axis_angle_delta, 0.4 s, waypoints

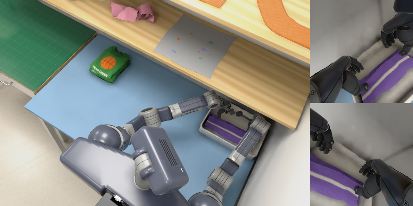R 685 -219 903, -6 2 -100, 100 1 -6, 43, tips 15 18 124, 21 76 125, 4 76 125, -13 76 122, -28 78 109. L 672 -66 904, -8 -19 -98, -99 14 5, 43, tips 15 -18 124, 21 -76 125, 4 -76 126, -13 -76 122, -28 -78 109. Base. Camera -182 -133 2224, 45 26 -86, 58 -82 6

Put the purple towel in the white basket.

right position: -0.3 0.0 0.3; rotation: -0.10 -1.00 0.00 0.9; gripper: 4.6; thumb: 0.0 -0.3 0.0; index: 0.0 0.2 0.0; middle: 0.0 0.3 0.0; ring: 0.0 0.3 0.0; little: 0.0 0.3 0.0
left position: -0.3 0.0 0.3; rotation: -0.13 -0.99 -0.06 0.4; gripper: 4.7; thumb: 0.0 0.2 0.0; index: 0.0 -0.3 0.0; middle: 0.0 -0.3 0.0; ring: 0.0 -0.3 0.0; little: 0.0 -0.3 0.0
base: 0.0 0.0 0.0
